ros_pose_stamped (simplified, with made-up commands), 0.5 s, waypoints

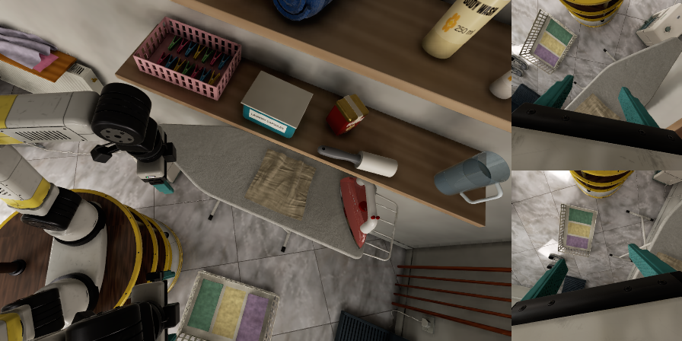R 501 -150 52, 2 1 -100, -1 100 1, 110. L 497 157 52, 2 0 -100, -1 100 0, 83. Camera 641 -79 645, 14 35 -93, 99 -13 10
right_pose: {position: {x: 0.5006, y: -0.1504, z: 0.0523}, orientation: {x: -0.007, y: 1.000, z: 0.003, w: 0.008}}
right_gripper: {position: 0.1100}
left_pose: {position: {x: 0.4974, y: 0.1568, z: 0.0524}, orientation: {x: -0.003, y: 1.000, z: 0.001, w: 0.009}}
left_gripper: {position: 0.0830}

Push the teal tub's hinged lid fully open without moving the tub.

right_pose: {position: {x: 0.5675, y: -0.0909, z: 0.0537}, orientation: {x: -0.083, y: 0.987, z: 0.068, w: 0.115}}
right_gripper: {position: 0.0115}
left_pose: {position: {x: 0.5317, y: 0.1764, z: 0.0540}, orientation: {x: -0.035, y: 0.991, z: 0.030, w: 0.124}}
left_gripper: {position: 0.0800}
